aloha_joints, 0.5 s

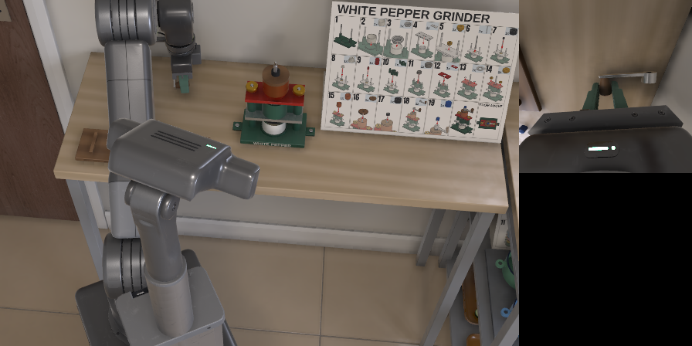R joints 21 54 69 0 57 89, 595 -273 28, 0 0 -100, 94 -34 0, 22. Torso joints 467. Base. Camera -630 86 1372, 54 -25 -80, -41 -91 1
[0.364, 0.945, 1.201, 0.001, 0.990, 1.550, 0.20, 0.467, 0.000, 0.000, 0.000]

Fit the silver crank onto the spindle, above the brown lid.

[0.346, 0.942, 1.206, 0.002, 0.988, 1.567, 0.18, 0.467, 0.000, 0.000, 0.000]
